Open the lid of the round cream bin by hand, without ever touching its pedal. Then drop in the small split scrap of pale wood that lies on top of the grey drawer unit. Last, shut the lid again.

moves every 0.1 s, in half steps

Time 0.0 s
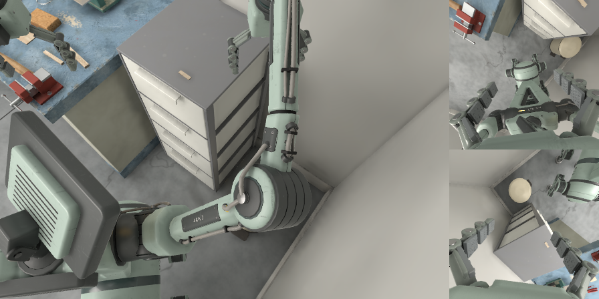C565 R517625355500600500401500488116e511597277 L402622351500600500599500512116e340588299

R500500500500500500473
R511510497499500496500e513510502
R530528497496500490500e527522502
R550550491492502486500e528524498
R564566489489502480500
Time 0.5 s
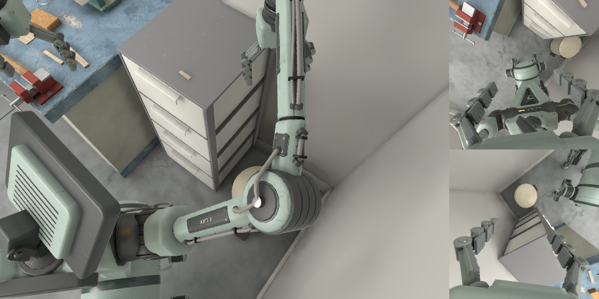C565 R525633353509600496401508489097e516601276 L402622351500600500599500512116e340588299

R568574488488500478500
R568576485489500477500
R566580485491500479500
R561582483491498479500e519518488
R557586482489496480500e516518488
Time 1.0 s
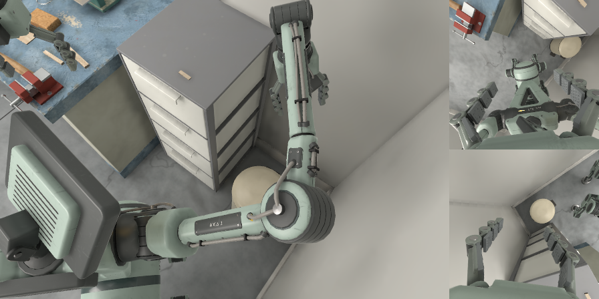C565 R544656349529595486405527486089e522607274 L402622351500600500599500512116e340588299

R552588479491496481500e517520486
R546590479493496481500e517522486
R542590480495496483500e516520488
R535594478495494486500e514520492
R529596475495494486500
